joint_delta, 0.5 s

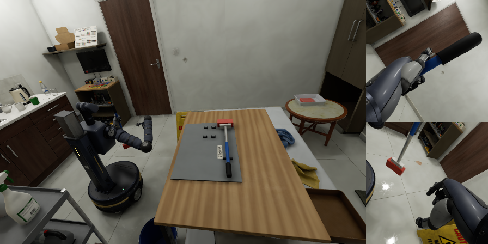R joints -39 73 52 131 108 -69 -29, 355 -310 668, 6 9 -99, 55 83 10, 41, tips 15 8 124, 15 85 125, 7 43 74, -10 40 66, -21 39 60. L joints 26 8 -73 137 108 87 -36, 405 -14 806, 78 -56 28, -56 -82 -11, 0, tips 64 -97 78, 22 -39 61, 6 -39 52, -12 -37 47, -28 -35 52. Torso joints 331. Base. Camera -801 -1316 1583, 77 38 -51, 36 -92 -14

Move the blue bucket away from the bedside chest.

R500500500500500500500501t500500500i500500500m500501499r500501500l501500499 L500499501501502501496500t500501501i500498497m500495500r500497499l500498497 B504500481
